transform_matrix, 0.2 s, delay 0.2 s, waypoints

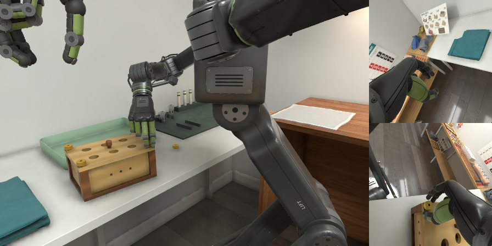R 260 38 883, 0 0 -100, -32 95 1, 31, tips 14 24 125, 24 70 126, 6 69 125, -10 41 66, -21 39 60. L 208 482 1176, 1 0 -100, -94 -33 -1, 34, tips 15 -22 124, 23 -71 125, 7 -71 125, -10 -41 66, -21 -39 60. Base. Camera -26 768 1192, 22 -92 -31, -97 -22 -3
right matrix: -0.948 -0.317 -0.005 0.260 -0.317 0.948 0.004 0.038 0.003 0.005 -1.000 0.883; gripper: 0.031; thumb: 0.014 0.024 0.125; index: 0.024 0.070 0.126; middle: 0.006 0.069 0.125; ring: -0.010 0.041 0.066; little: -0.021 0.039 0.060
left matrix: 0.334 -0.943 0.009 0.208 -0.943 -0.334 0.000 0.482 0.003 -0.008 -1.000 1.176; gripper: 0.034; thumb: 0.015 -0.022 0.124; index: 0.023 -0.071 0.125; middle: 0.007 -0.071 0.125; ring: -0.010 -0.041 0.066; little: -0.021 -0.039 0.060
base: 0.000 0.000 0.000

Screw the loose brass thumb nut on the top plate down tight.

right matrix: -0.951 -0.308 -0.005 0.260 -0.308 0.951 0.000 0.038 0.005 0.001 -1.000 0.882; gripper: 0.020; thumb: 0.015 0.030 0.125; index: 0.024 0.064 0.126; middle: 0.006 0.065 0.126; ring: -0.010 0.041 0.065; little: -0.021 0.039 0.059
left matrix: 0.334 -0.943 0.010 0.207 -0.943 -0.334 0.001 0.482 0.002 -0.010 -1.000 1.176; thumb: 0.015 -0.023 0.124; index: 0.024 -0.071 0.125; ring: -0.010 -0.041 0.065
